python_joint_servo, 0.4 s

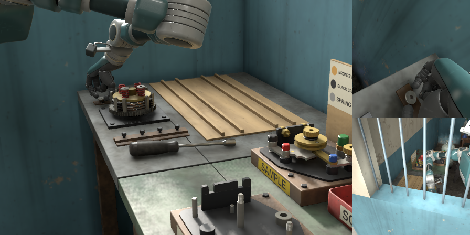R joints 71 37 -102 123 77 -44 -22, 306 54 4, 1 0 -100, -27 96 0, 17, tips 17 24 106, 17 69 108, 6 44 74, -10 40 66, -21 39 60. Torso joints 670. Base. Camera -208 -1208 411, 49 81 -33, 85 -52 -3
arm.servo_j([1.240, 0.642, -1.784, 2.140, 1.344, -0.771, -0.390])
arm.gripper.move(0.017)
arm.move_thumb(0.017, 0.024, 0.106)
arm.move_index(0.017, 0.069, 0.108)
arm.move_middle(0.006, 0.044, 0.074)
arm.move_ring(-0.010, 0.040, 0.066)
arm.move_little(-0.021, 0.039, 0.060)
torso.move(0.670)
base.move(0.000, 0.000, 0.000)

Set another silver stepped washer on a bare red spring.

arm.gripper.move(0.009)
arm.move_thumb(0.017, 0.029, 0.106)
arm.move_index(0.018, 0.062, 0.108)
arm.move_middle(0.006, 0.044, 0.073)
arm.move_ring(-0.010, 0.040, 0.065)
